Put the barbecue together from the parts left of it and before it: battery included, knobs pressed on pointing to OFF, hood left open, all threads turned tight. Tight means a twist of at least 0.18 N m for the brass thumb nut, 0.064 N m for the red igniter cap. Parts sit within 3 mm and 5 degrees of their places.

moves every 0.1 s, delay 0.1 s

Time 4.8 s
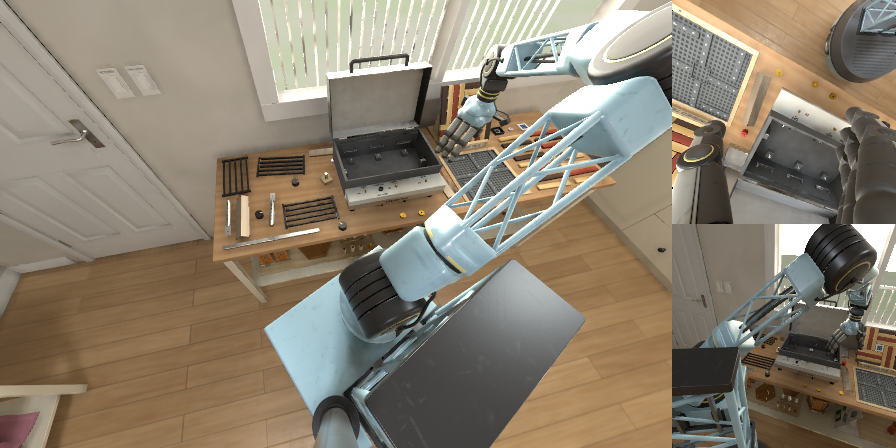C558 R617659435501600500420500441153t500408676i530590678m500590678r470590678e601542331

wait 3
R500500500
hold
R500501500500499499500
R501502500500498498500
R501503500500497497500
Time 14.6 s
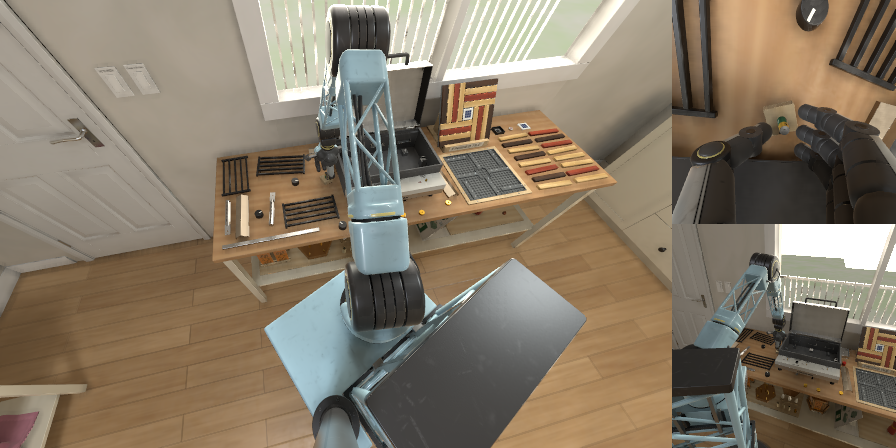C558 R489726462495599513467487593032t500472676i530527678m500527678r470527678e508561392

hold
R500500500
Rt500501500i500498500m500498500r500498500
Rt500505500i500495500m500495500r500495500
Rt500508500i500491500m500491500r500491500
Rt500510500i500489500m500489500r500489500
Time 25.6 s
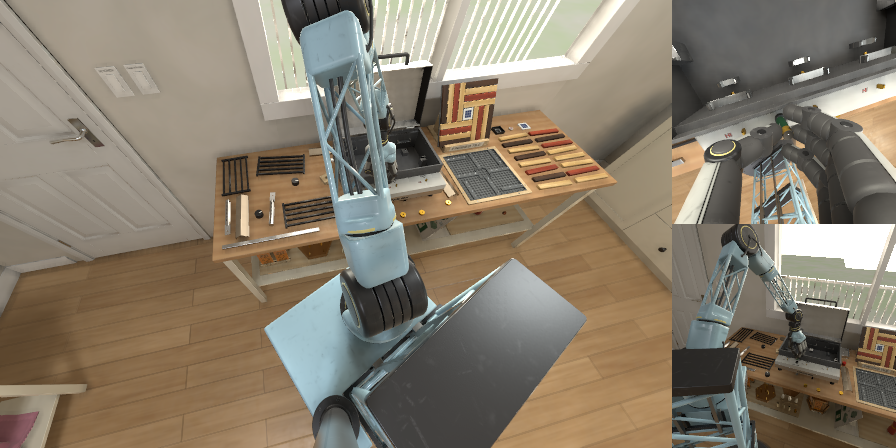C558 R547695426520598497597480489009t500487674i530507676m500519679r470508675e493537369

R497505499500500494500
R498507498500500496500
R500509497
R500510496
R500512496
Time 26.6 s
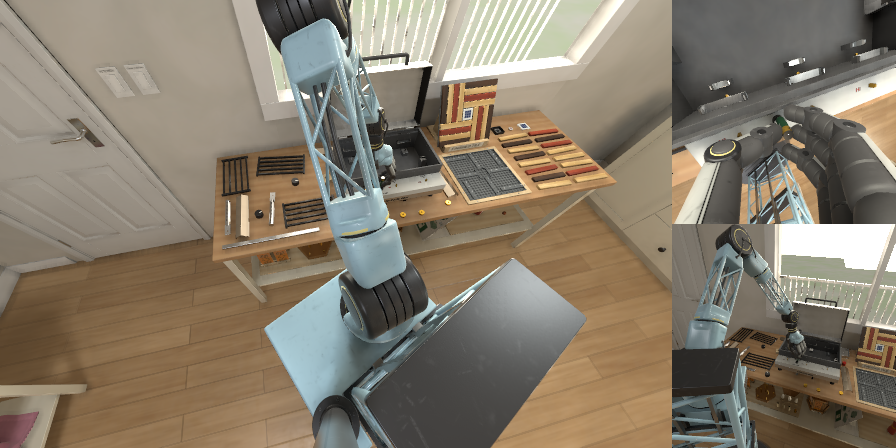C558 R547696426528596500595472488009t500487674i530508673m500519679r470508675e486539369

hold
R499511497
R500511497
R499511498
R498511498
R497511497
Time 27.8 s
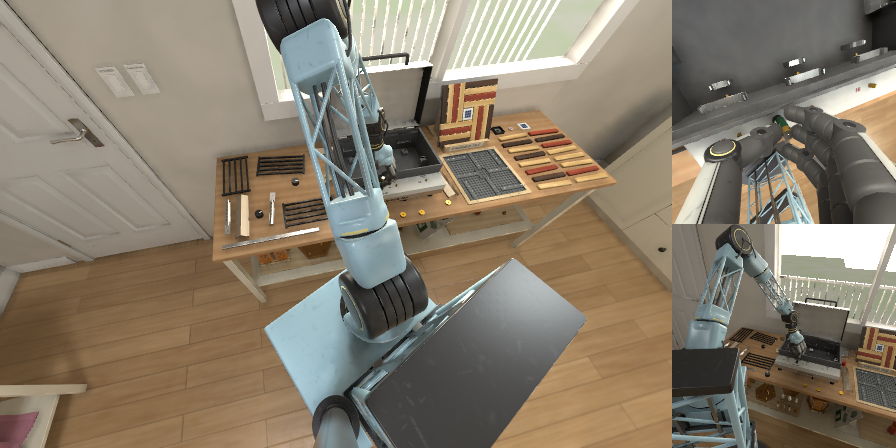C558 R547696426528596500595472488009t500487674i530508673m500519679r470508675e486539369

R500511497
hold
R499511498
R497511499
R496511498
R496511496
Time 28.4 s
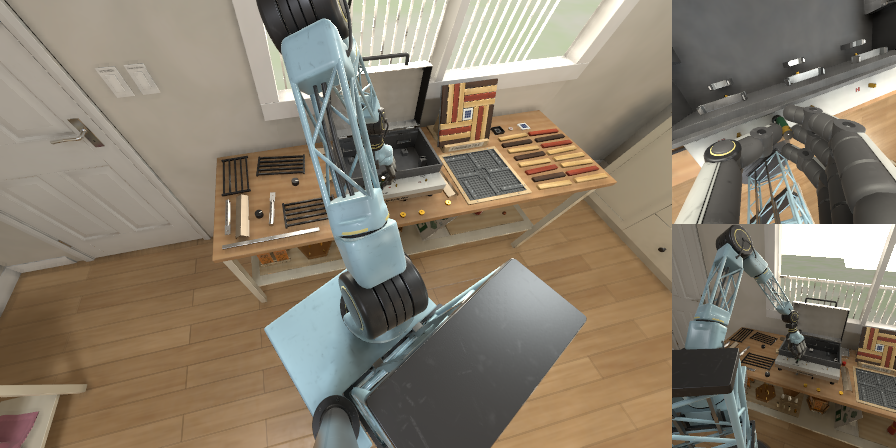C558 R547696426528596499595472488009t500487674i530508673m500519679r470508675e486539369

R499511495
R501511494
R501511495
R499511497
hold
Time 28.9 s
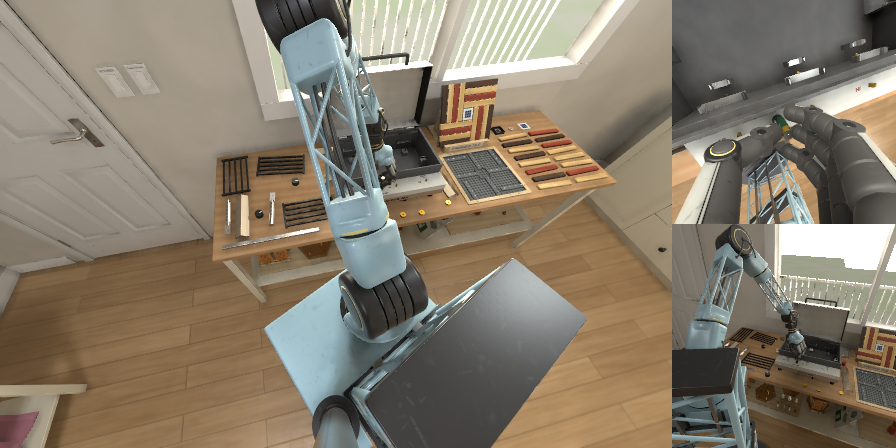C558 R547696426528596500595472488009t500487674i530508673m500519679r470508675e486539369

hold
hold
R499507499
R498503501
R498500502
R498497503
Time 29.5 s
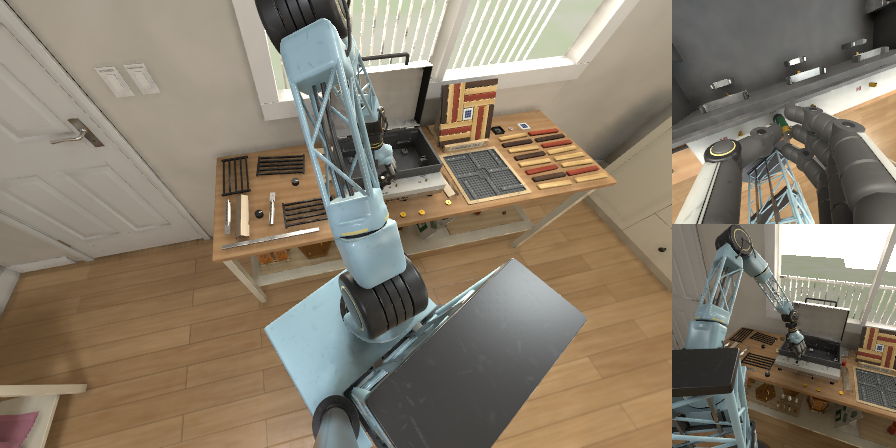C558 R547695426527596498595472489009t500487674i530509675m500519679r470508675e486539369

R499498503
hold
R501500500
hold
hold
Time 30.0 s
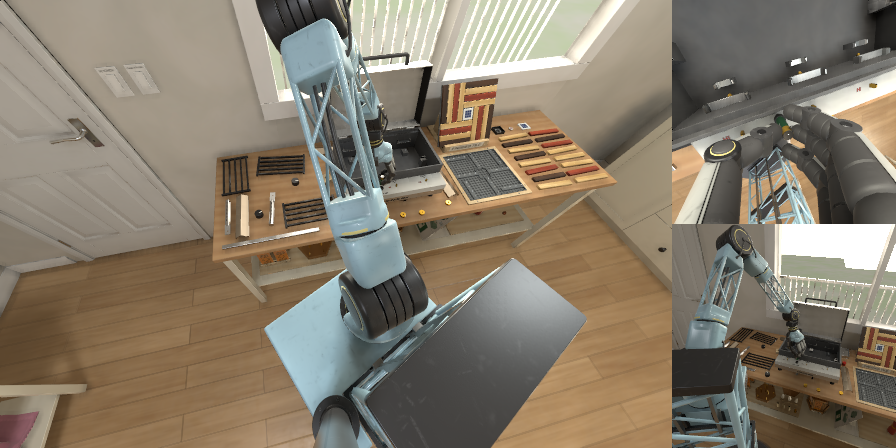C558 R546695426527596496596473489009t500487674i530507676m500519679r470508675e486539369

R501502498t500508497i500501500m500490497
R502505495501499501500r500500501
R502507495
R502509494
R500510496i500504503
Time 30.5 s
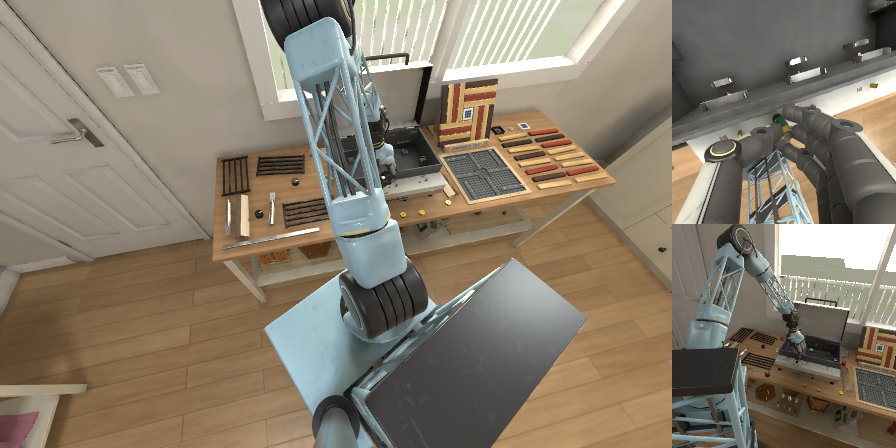C558 R547696426526596499596474490009t500487674i530506673m500519679r470508676e488538369

R499512496t500507497i500503503
hold
Rt500508497
Rt500509496m500489496r500499499
Ri500502503m500488496
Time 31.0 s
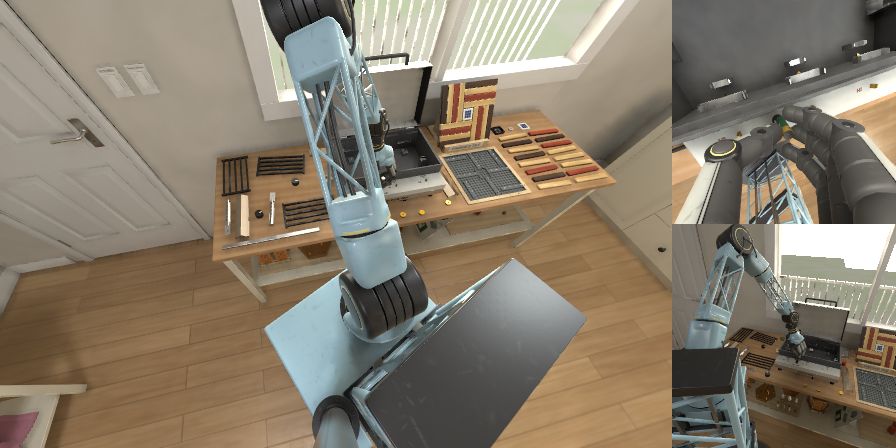C558 R547697426527596501596473489009t500487674i530506672m500519679r470508676e488538369

R500510497
hold
R500509498t500510496i500502504
hold
R498509498
hold
R498509497
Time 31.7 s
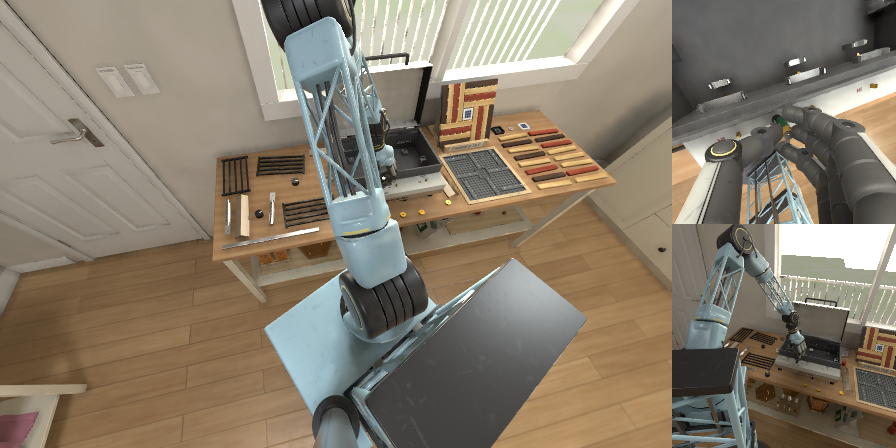C558 R547697426527596500596473489009t500487674i530506672m500519679r470507675e488538369

R499509496
hold
hold
R499510497
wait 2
R500509497
R501509498
R500509499
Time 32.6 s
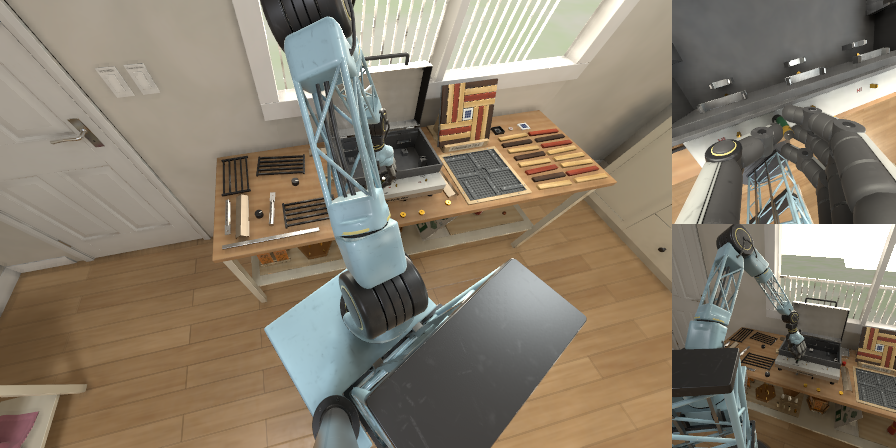C558 R548697426527596500596473489009t500487674i530505671m500519679r470507675e488538369

R498509499
R497509498
R497509497
R499509496
R500510495
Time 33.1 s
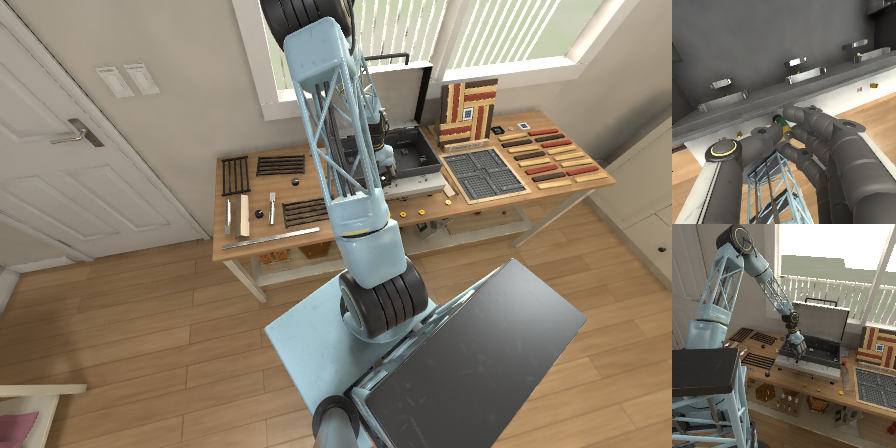C558 R547697426527596500596473489009t500487674i530507672m500519679r470507675e488538369

R500510496
R499510497
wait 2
R499506499
R498502500
R498498502
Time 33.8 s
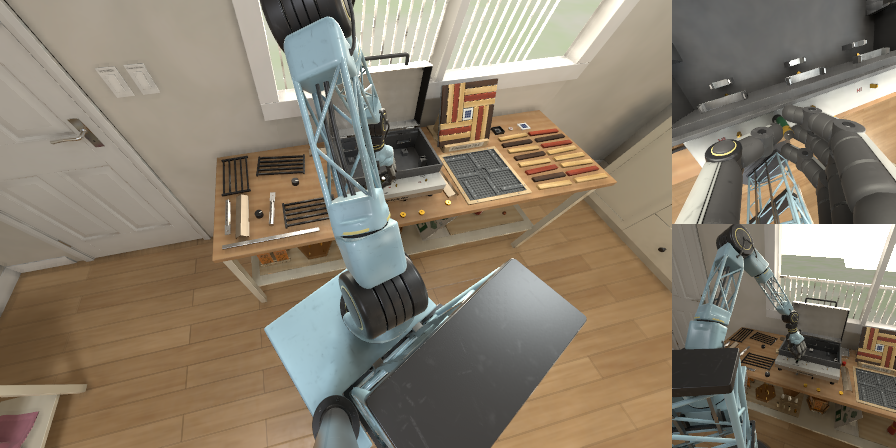C558 R547696426527596500596473489009t500487674i530506673m500519679r470507675e488538368

R498495503t500508496m500488496
Rt500507497i500500501m500489496r500501500
R500498501i500501501m500489497r500501501
Rt500506498m500490497r500502501
Rt500505498
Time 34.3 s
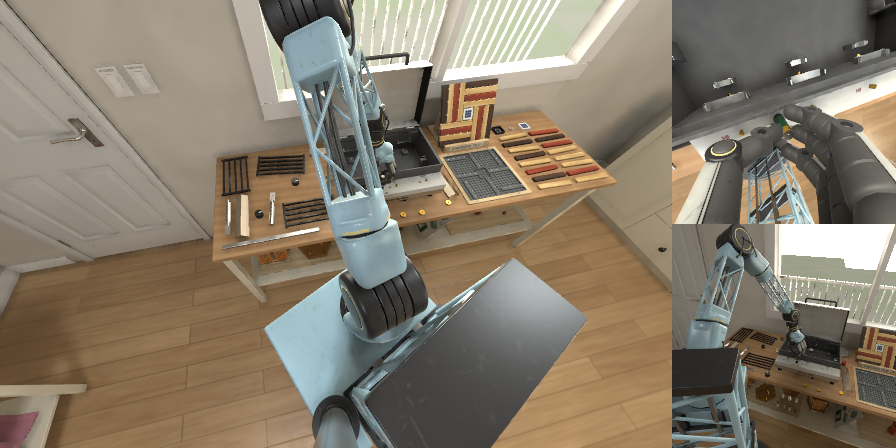C558 R547695426526597497596474490009t500487674i530508676m500519679r470508676e488538368

R499500500500501500500t500504499i500502501m500491497r500502501
R500500500501505500500t500503499
R500501500501509499500t500502499i500502501m500492498r500502501
R500501500501511499500t500502499i500502501m500493498
R500501500501512499500t500501499m500494498r500502500
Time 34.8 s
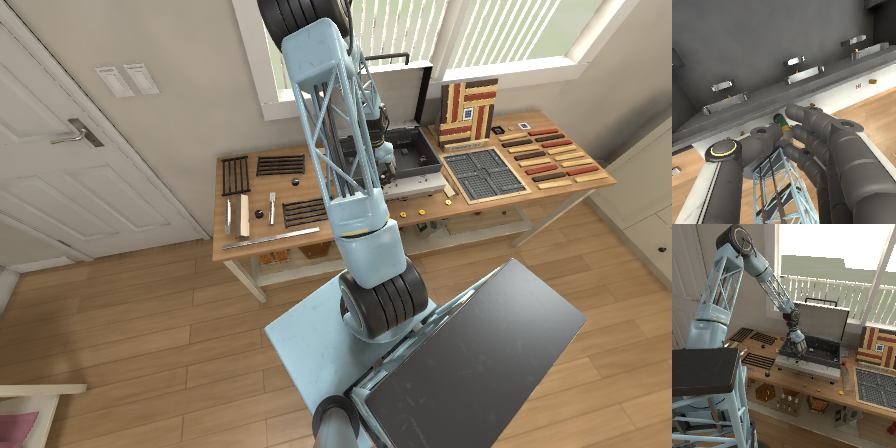C558 R546695426526596496595473481010t500486675i530510677m500519679r470510677e485540369

R501501500501512499500i500502500
R501500500501510499500r500501500
R500500500t500505498i500500499
Rt500508497i500498499m500493498r500498499
Rt500512496i500496499m500491498r500496499
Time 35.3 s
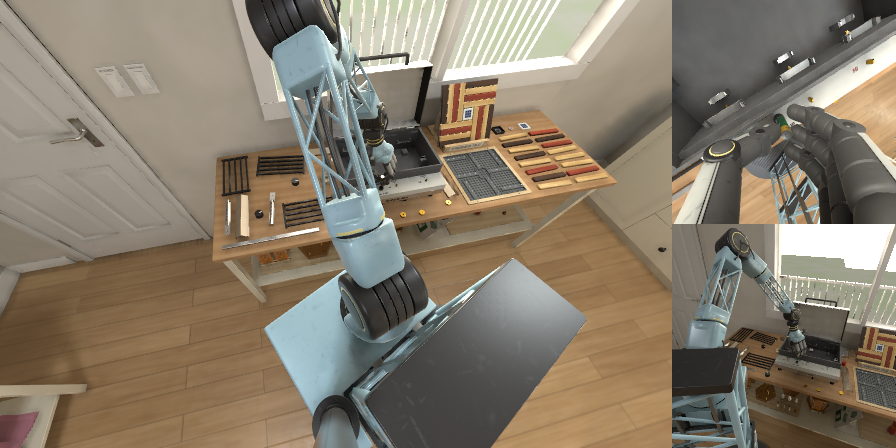C558 R547695426527596493590473466010t500485675i530512677m500518679r470512677e482542370

Rt500511495i500496499m500491497
Rt500509496
R502501499501501503500t500506497i500500501
R503503498502501506500t500503499i500502501m500490497r500502501
R503503497501500506500t500502499m500491497
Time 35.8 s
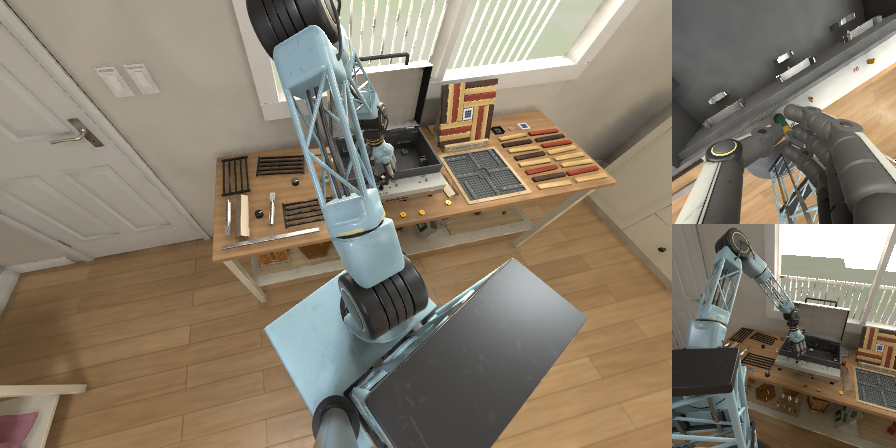C558 R548695426524597494590475465009t500487674i530509676m500520680r470508676e487540370

R502503497501500504500t500501500i500502501r500503501
R500505497t500501500i500502501m500493498
R500506497
R500506498
R500505499t500502499i500501500m500495498r500501500
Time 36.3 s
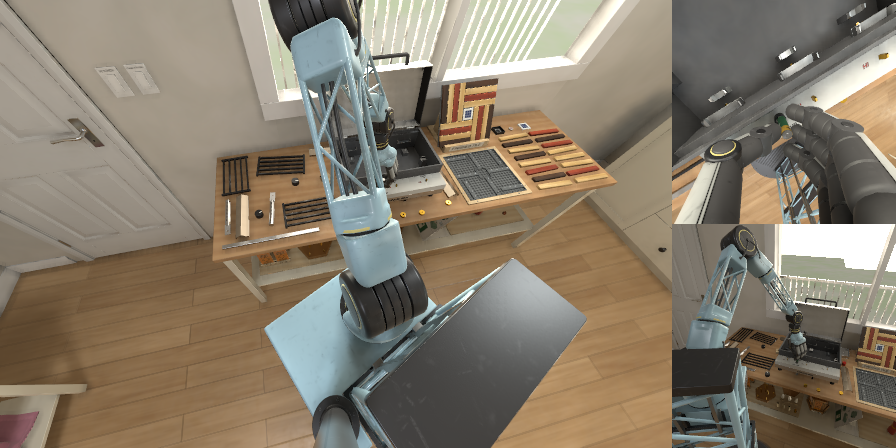C558 R548698424520598495592480465010t500485676i530511678m500518679r470511677e490540371

R500504500t500501500m500495499
Ri500501500r500501501
Rt500502499
Rt500503499
Rt500502499
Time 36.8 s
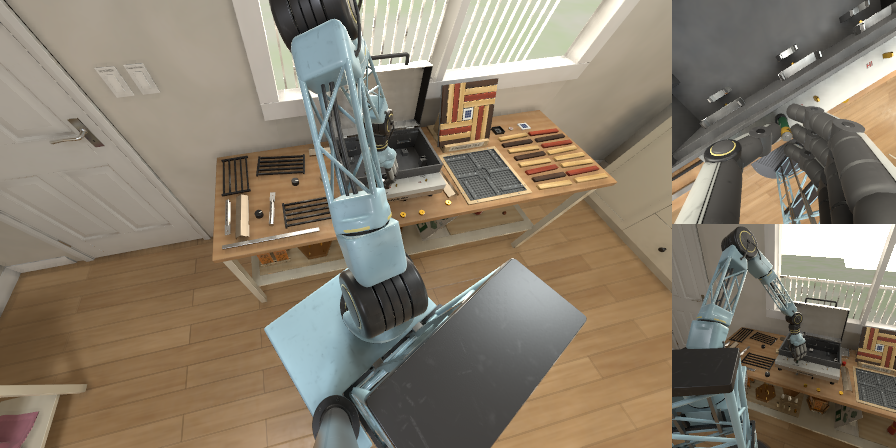C558 R548699425520598495592480465010t500485676i530512678m500518680r470512678e491540371

R501503500500500503500
R502505500501500507500t500501500
R503507500502499509500
R503507500502499508500
R501507500502498508500
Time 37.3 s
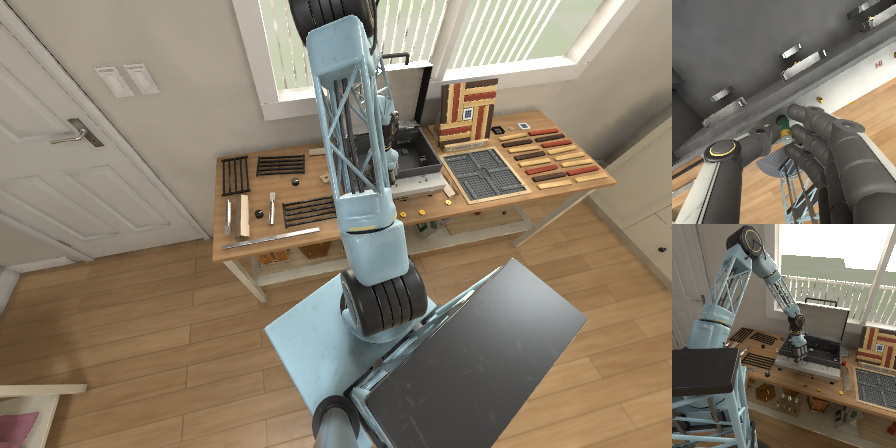C558 R548701425511599497593489466010t500484676i530512678m500517680r470512678e502538373

R501508500502498508500
R502508500501497507500i500501500
R501506501501497505500r500501500
R500503500501498503500t500501499
hold
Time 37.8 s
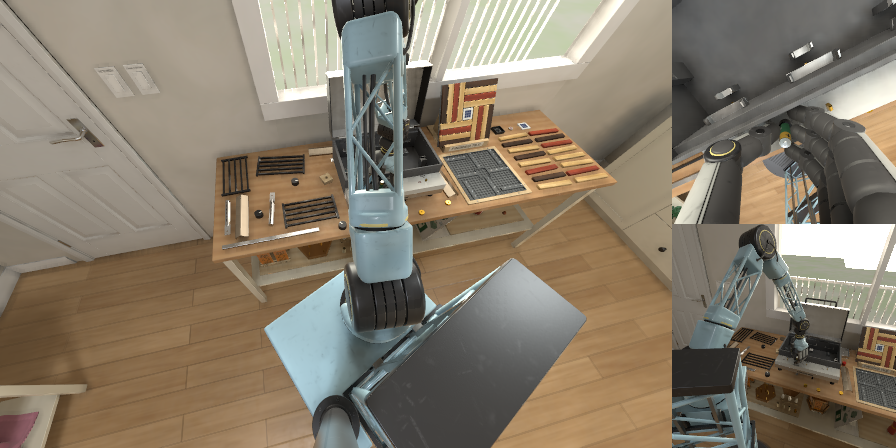C558 R548705425500600499595500470011t500484676i530513678m500518680r470513678e515538374

hold
Rt500504499i500499500r500499500
Rt500507497i500498499m500495498r500498499
R500501500500499500500t500508497r500497499
R500503500t500505498r500498499
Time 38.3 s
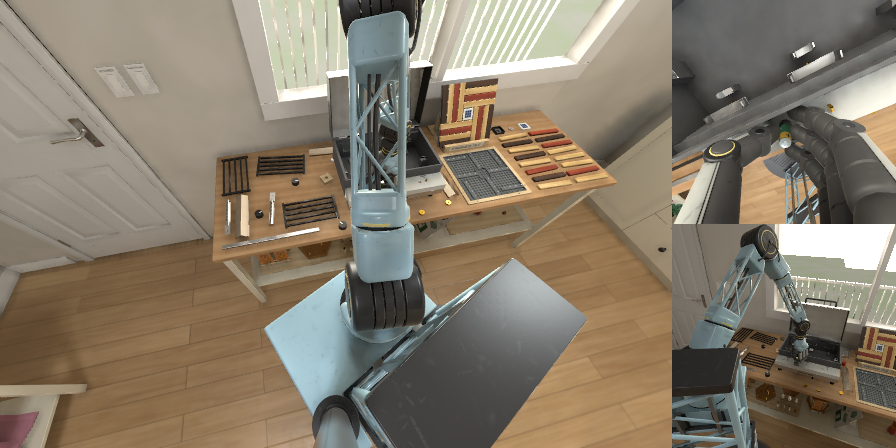C558 R548705425499600500595501470010t500485675i530512677m500518680r470512678e515538374

R500503500500499500500i500499500
R500501500m500493498
hold
hold
Rt500503499m500495498
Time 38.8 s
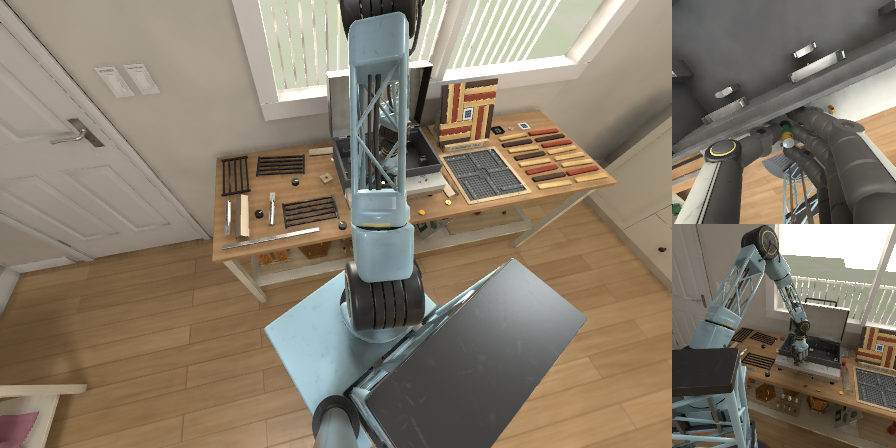C558 R548705425499600499596501472010t500486675i530511677m500519680r470511677e515538374

Rt500501500m500498500
Rt500499500m500501500
Ri500501500r500501500
Rt500499500i500502500m500501500r500502500
Rt500499500
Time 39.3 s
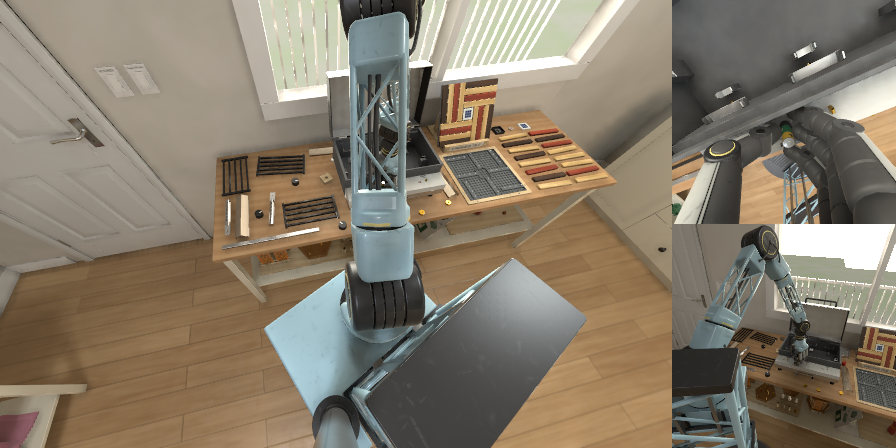C558 R548706425499600499596501471013t500485675i530512677m500520680r470511677e515538374

Rt500497500i500504500m500503500r500504500
Rt500493500i500508500m500506499r500508500
Ri500508501m500503499r500508501
Rt500495501m500500499r500506501
Ri500503501m500498499
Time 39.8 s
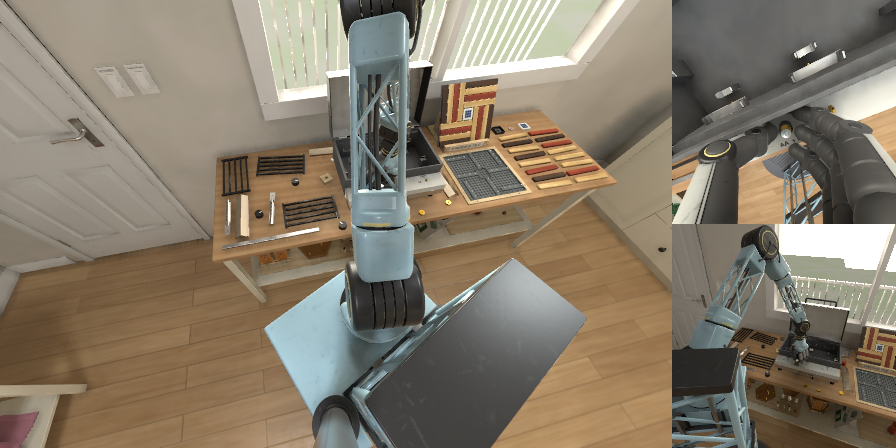C558 R548706425499600499596501471023t500478675i530520678m500524679r470520678e515538374

Rt500498500m500498499r500502500
hold
Rt500499500r500501500
Rm500499500
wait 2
R500490500
R500479500t500498500i500502500m500501500r500502500
R500468499500501500500t500495500i500506500m500505500r500505500
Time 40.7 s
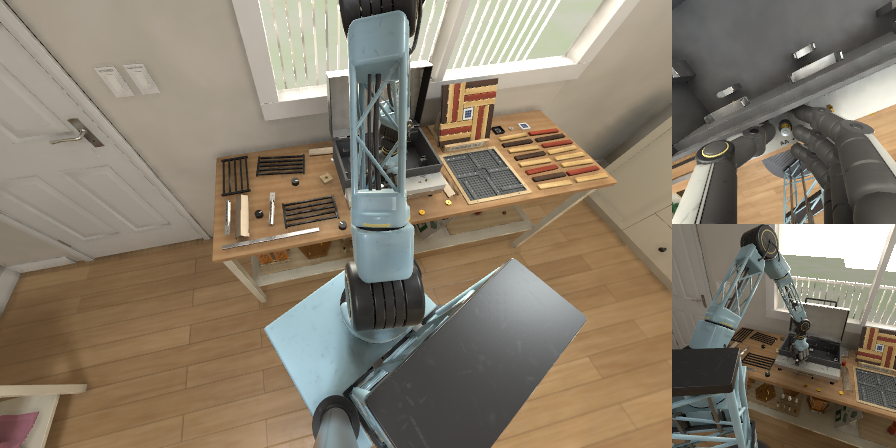C558 R548701425499600500596501471023t500476676i530521678m500522678r470522678e514536372

R502461497500503500500t500491500i500509500m500508500r500509500
R506459491500508500500m500507500
R509461485500513499500
R509469485500513499500
R507479488499510500500
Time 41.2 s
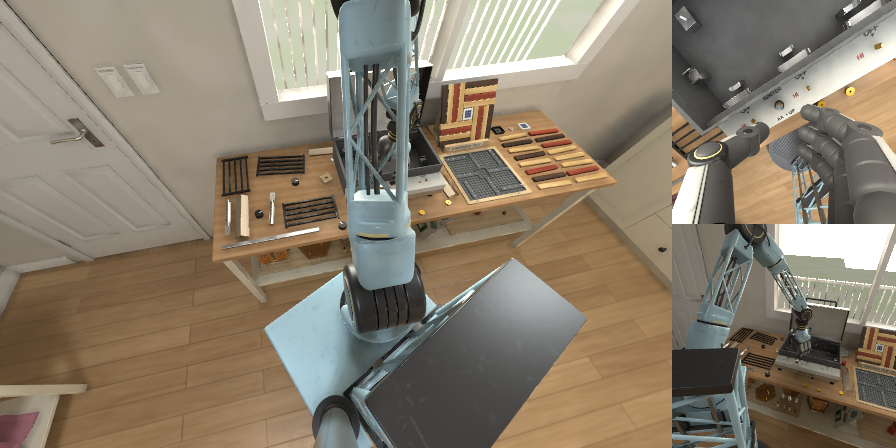C558 R551682420500600501590500457039t500468676i530530678m500530678r470531678e511524357

R504490494499505500500
hold
R500500500
hold
B500500499
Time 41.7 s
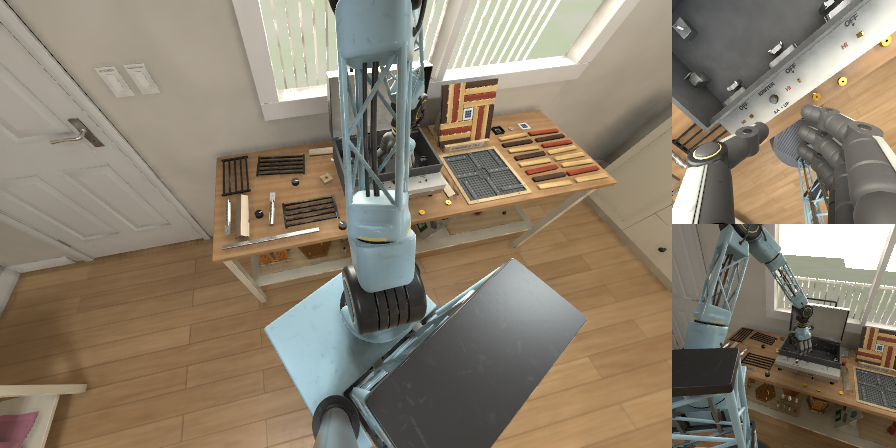C558 R552679418500600500588500453040t500467676i530530678m500530678r470531678e510523355

B503500491
B509500477
B515500461
R501501501 B520499448
B523499438
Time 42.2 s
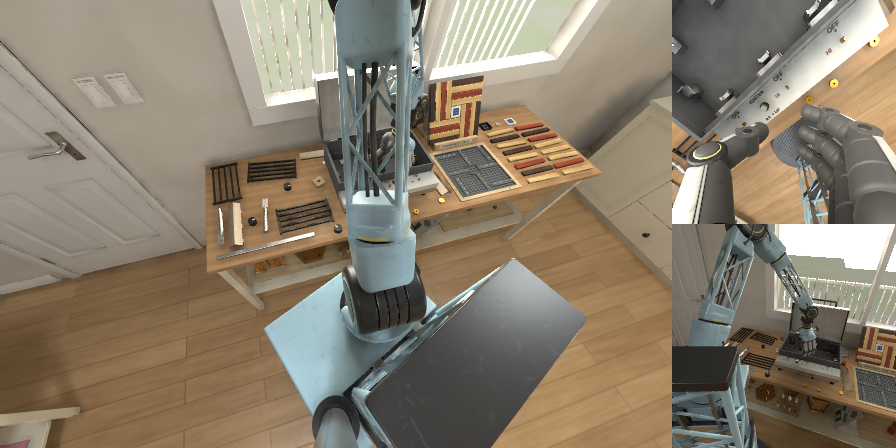C558 R552679418500600500588500453040t500467676i530530678m500530678r470531678e510523355

B524499434
R500500500 B524498435
B523499440
B519499451
B514499464
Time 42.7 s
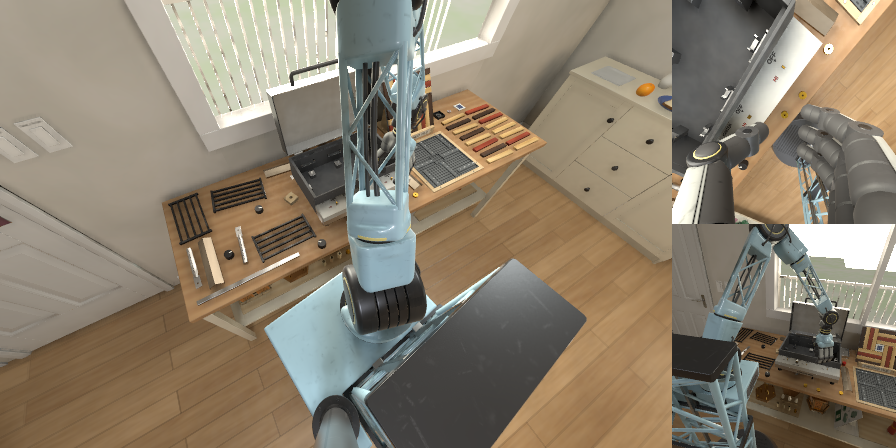C558 R552680418500600500588500453040t500467676i530530678m500530678r470531678e510523355

R500499499 B508500479
B502500492
R498500500 B500500496
B500500496
hold
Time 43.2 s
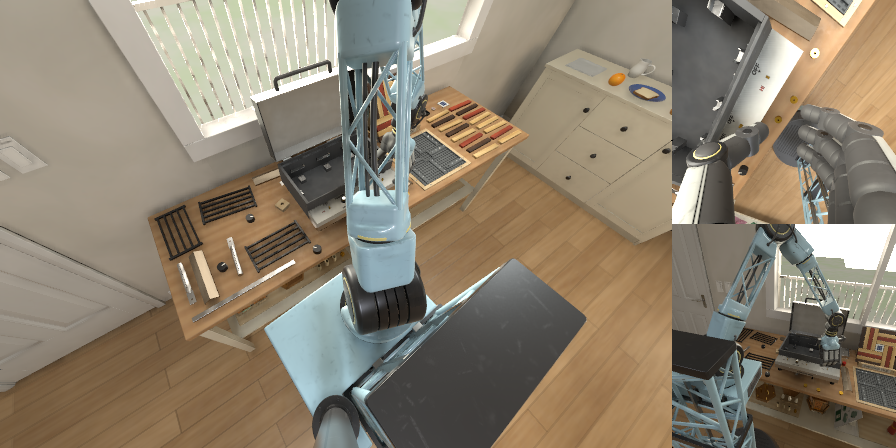C558 R552679418500600500588500453040t500467676i530530678m500530678r470531678e510523356

R500500500
hold
hold
hold
R502499513500502500500t500503500i500497500m500497500r500498500
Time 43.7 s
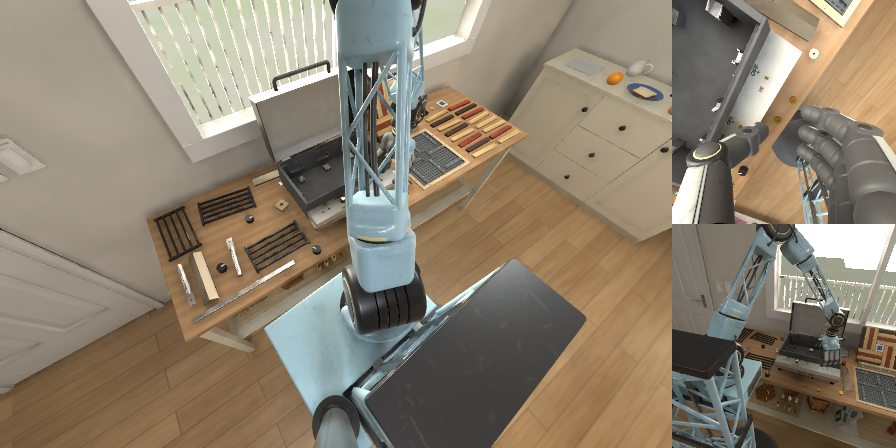C558 R552679418500600500588500453040t500467676i530530678m500530678r470531678e510523355

R504498528500504500500t500502500i500499500m500498500r500499500
R506498542500506500500t500506498i500497499m500496499r500497499
R507497549500507500500t500502500i500498500m500499500r500498500
R506496553500508500500t500503500i500498500m500498500r500499500
R504497554500508500500t500507498i500496499m500496499r500497499
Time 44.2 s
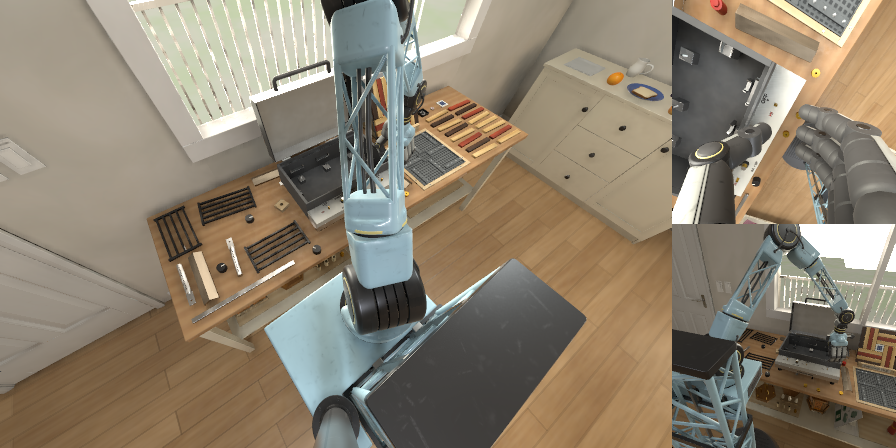C558 R555678439500600499582500443033t500471675i530527678m500527678r470528678e508532367

R503499554501507500500t500499500i500501500m500500499r500501500
R501499554501506500500t500498501i500501500m500501500r500499501
R499499554501506500500r500500501
R496500555501506500500t500498501
R494501554501505500500
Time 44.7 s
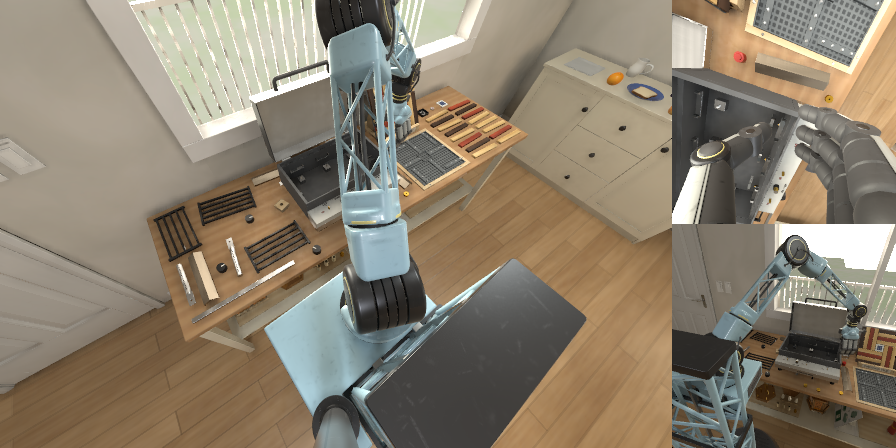C558 R556677468500600499575499434032t500471676i530527678m500527678r470528678e507549383

R493504553501504500500m500501500
R493511552501504500500
R494520549501505500500
R494530542502504501500
R495539535502504501500
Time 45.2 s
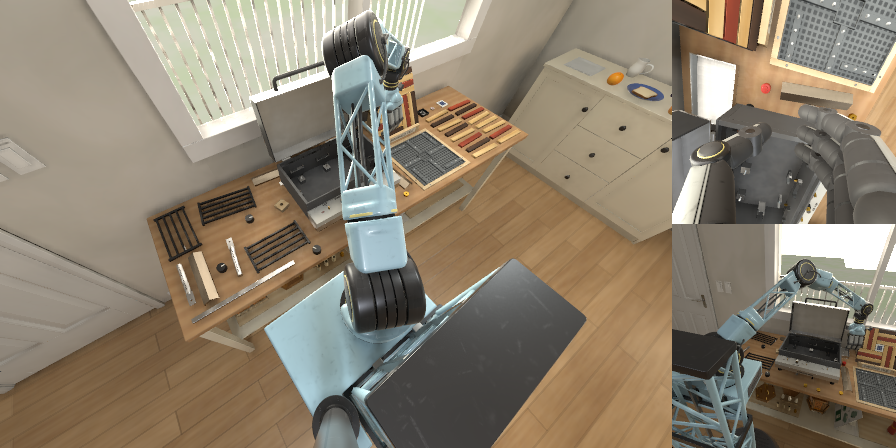C558 R552685494500600499570499428033t500471676i530527678m500527678r470527678e510571397

R497546525
R498551519501503500500
R499552513
R499550510502502500500
R499541507502502500500
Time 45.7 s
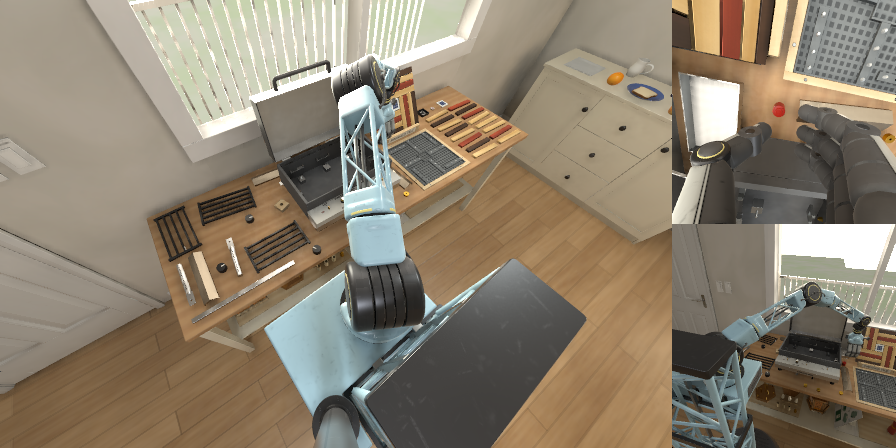C558 R551710505500600499566499425033t500471676i530527678m500527678r470527678e514595406

R499529505
R500515503
hold
hold
hold
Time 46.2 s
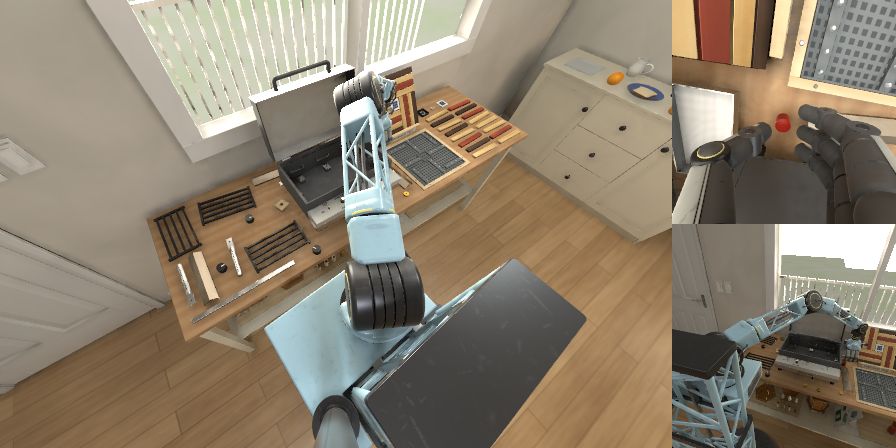C558 R551718506500600500565500424033t500471676i530527678m500527678r470527678e515601408

hold
hold
hold
R501499500
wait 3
R498512500
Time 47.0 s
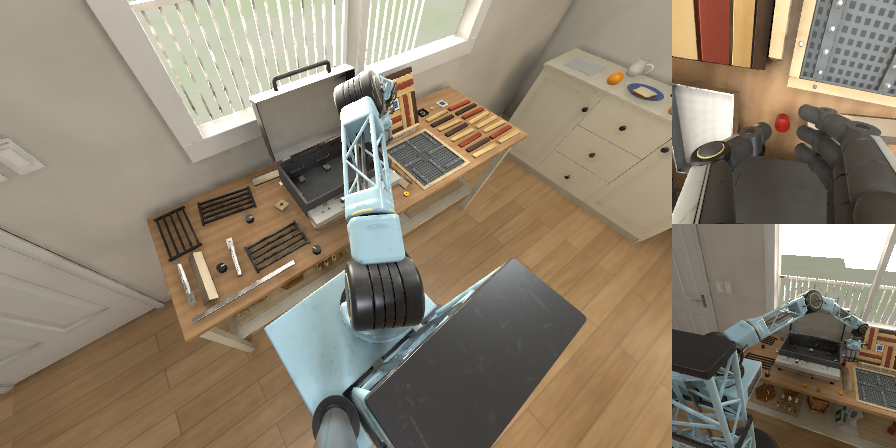C558 R551718506500600500565500424033t500471676i530527678m500527678r470527678e515600408

R497525501500501500500
R498531500
R499527500
R499520499
R499515500
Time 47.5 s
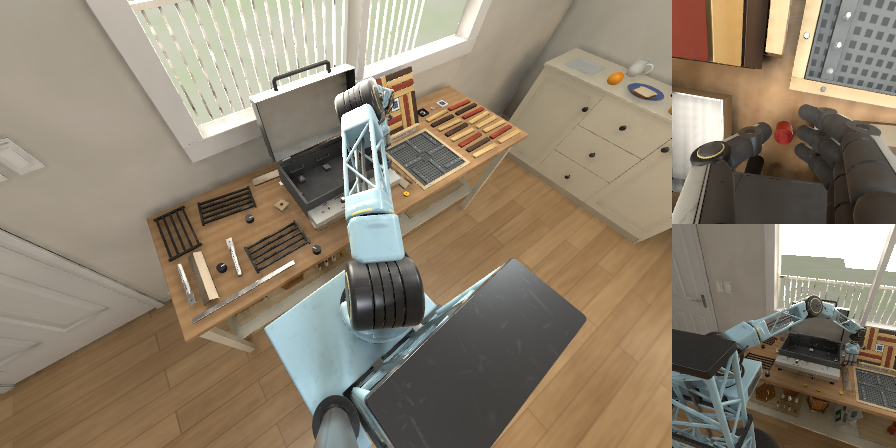C558 R550730507500600500565500424033t500471676i530527678m500527678r470527678e516610409

R500508500
hold
hold
Rt500502500i500499500m500499500r500499500
Rt500505500i500496500m500495500r500495500
hold
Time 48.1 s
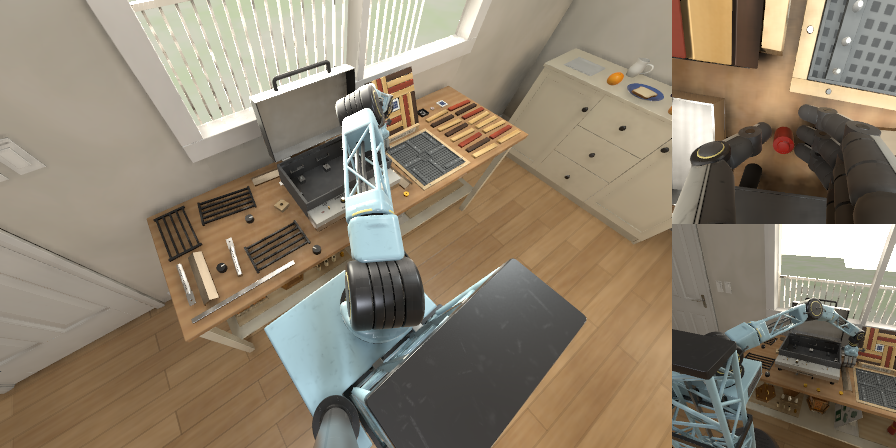C558 R550733507500600500565500424032t500472676i530527678m500527678r470527678e516611409

Rt500505500i500496500m500495500r500495500
Rt500505500i500496500m500495500r500495500
Rt500505500i500496500m500495500r500495500
Rt500505500i500496500m500495500r500495500
Rt500505500i500496500m500495500r500495500
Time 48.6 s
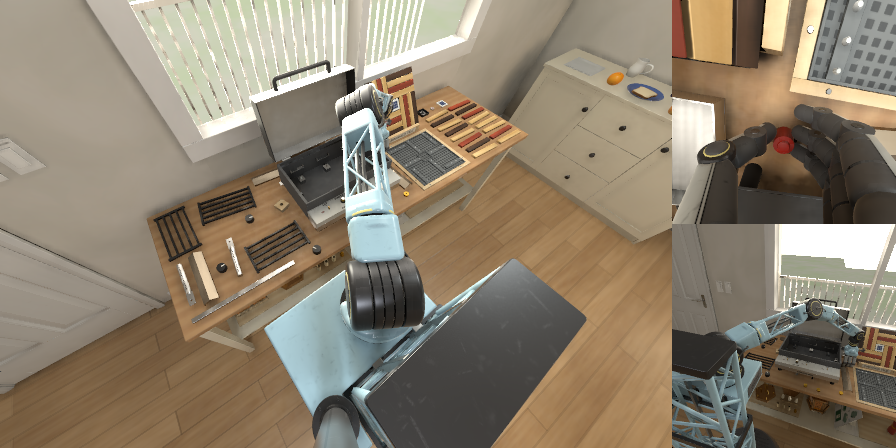C558 R550733507500600500565500424018t500479676i530520678m500519678r470519678e516611409

Rt500499500i500496501m500501500r500500499
Ri500496501m500501500r500501500
Ri500495500
Ri500494500
Ri500494500
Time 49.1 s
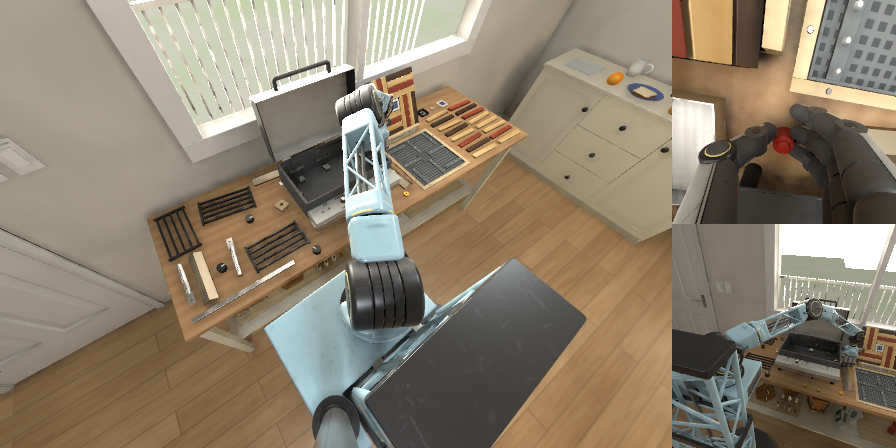C558 R550733507500600500565500424018t500478676i530514678m500519678r470519678e516611409

Ri500494500
Rt500503499i500499499m500498499r500498499
Rt500507498i500498499m500496499r500496499
Rt500511496i500497498m500494498r500494498
hold
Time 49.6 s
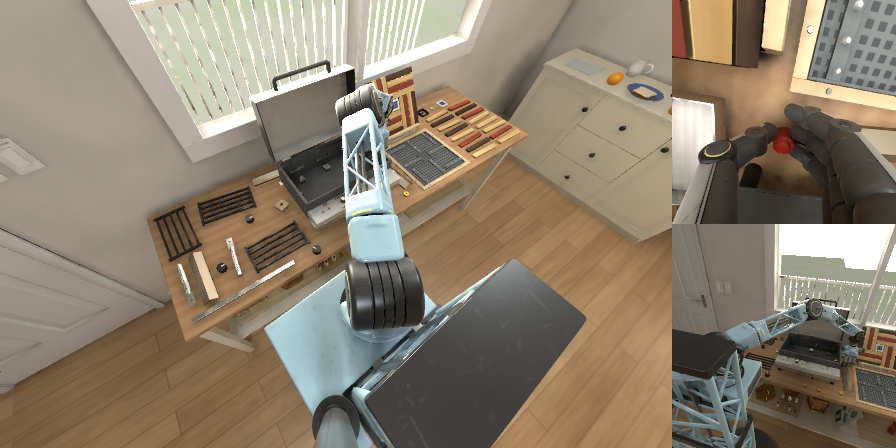C558 R550733507500600500565500424015t500480676i530509678m500519678r470518678e516611409

Rm500493498r500494498
hold
Rr500493498
Ri500499500
Rt500508497
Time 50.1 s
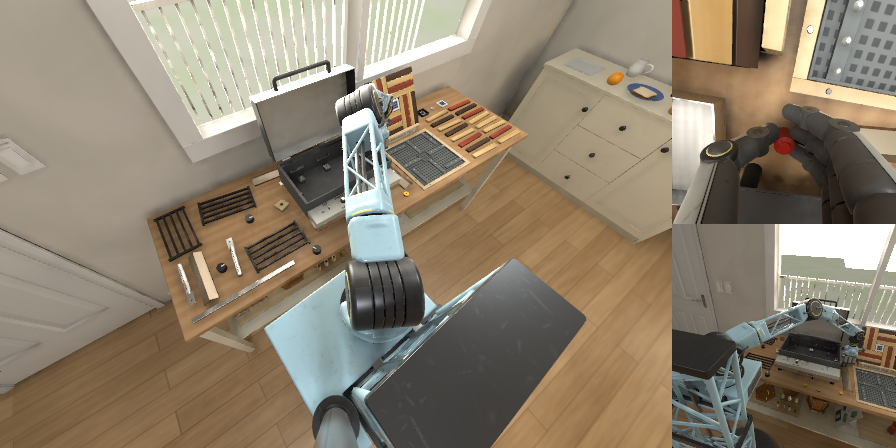C558 R550733507500600500565500424013t500482675i530506676m500518678r470517678e516611409

R500499500m500493498
R500493500t500509497
R500485500i500499499
R500475500
R500471500
